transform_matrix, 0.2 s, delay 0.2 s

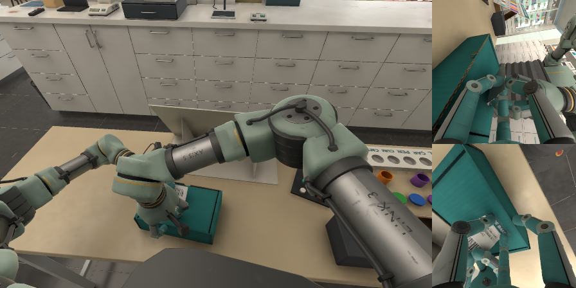R 319 206 85, 15 2 -99, -51 86 -6, 36, tips 0 -26 147, 23 13 147, -22 13 147. L 392 223 114, -28 -95 -13, 32 -22 92, 0, tips 0 4 146, 7 -5 145, -5 -5 146. Base. Camera 103 22 622, 68 16 -71, 23 -97 0
right matrix: -0.848 -0.509 0.151 0.319 -0.512 0.859 0.020 0.206 -0.139 -0.060 -0.988 0.085; gripper: 0.036; thumb: 0.000 -0.026 0.147; index: 0.023 0.013 0.147; middle: -0.022 0.013 0.147
left matrix: 0.906 0.317 -0.280 0.392 -0.218 -0.217 -0.952 0.223 -0.363 0.923 -0.127 0.114; gripper: 0.000; thumb: 0.000 0.004 0.146; index: 0.007 -0.005 0.145; middle: -0.005 -0.005 0.146
base: 0.000 0.000 0.000

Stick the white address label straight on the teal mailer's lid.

right matrix: -0.846 -0.515 0.139 0.318 -0.518 0.855 0.012 0.205 -0.125 -0.062 -0.990 0.077; gripper: 0.040; thumb: 0.000 -0.028 0.148; middle: -0.021 0.022 0.148
left matrix: 0.906 0.317 -0.279 0.393 -0.218 -0.216 -0.952 0.223 -0.362 0.923 -0.127 0.115; gripper: 0.016; thumb: 0.000 0.016 0.147; index: 0.015 -0.009 0.147; middle: -0.013 -0.007 0.147
